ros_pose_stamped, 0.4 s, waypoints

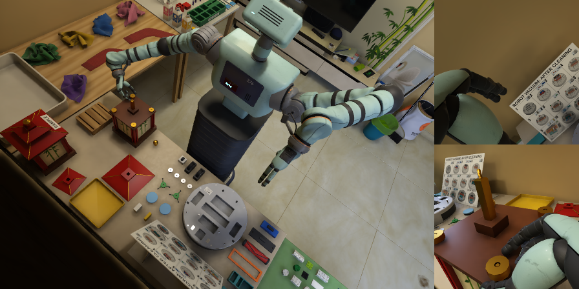R 228 -481 190, -24 77 -59, 95 30 0, 24, tips 13 14 104, 13 65 105, 5 37 63. L 364 292 641, 1 0 -100, -100 -1 -1, 81, tips 13 10 103, 18 -89 104, 3 -90 105. Base. Camera 816 234 1320, -51 -15 -85, -59 77 22
right_pose: {position: {x: 0.2281, y: -0.4806, z: 0.1903}, orientation: {x: -0.526, y: -0.718, z: -0.269, w: 0.367}}
right_gripper: {position: 0.0239}
right_thumb: {thumb_x: 0.0129, thumb_y: 0.0142, thumb_z: 0.1045}
right_index: {index_x: 0.0131, index_y: 0.0649, index_z: 0.1051}
right_middle: {middle_x: 0.0050, middle_y: 0.0365, middle_z: 0.0627}
left_pose: {position: {x: 0.3642, y: 0.2921, z: 0.6406}, orientation: {x: -0.709, y: 0.705, z: -0.003, w: 0.002}}
left_gripper: {position: 0.0806}
left_thumb: {thumb_x: 0.0127, thumb_y: 0.0104, thumb_z: 0.1033}
left_index: {index_x: 0.0178, index_y: -0.0890, index_z: 0.1043}
left_middle: {middle_x: 0.0035, middle_y: -0.0895, middle_z: 0.1052}
base: {forward: 0.0000, left: 0.0000, turn_left: 0.000}

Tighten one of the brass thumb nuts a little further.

right_pose: {position: {x: 0.2282, y: -0.4808, z: 0.1904}, orientation: {x: -0.522, y: -0.720, z: -0.271, w: 0.369}}
right_gripper: {position: 0.0167}
right_thumb: {thumb_x: 0.0129, thumb_y: 0.0192, thumb_z: 0.1045}
right_index: {index_x: 0.0131, index_y: 0.0609, index_z: 0.1051}
right_middle: {middle_x: 0.0050, middle_y: 0.0359, middle_z: 0.0622}
left_pose: {position: {x: 0.3652, y: 0.2919, z: 0.6405}, orientation: {x: -0.707, y: 0.707, z: 0.000, w: -0.001}}
base: {forward: 0.0003, left: 0.0007, turn_left: 0.000}
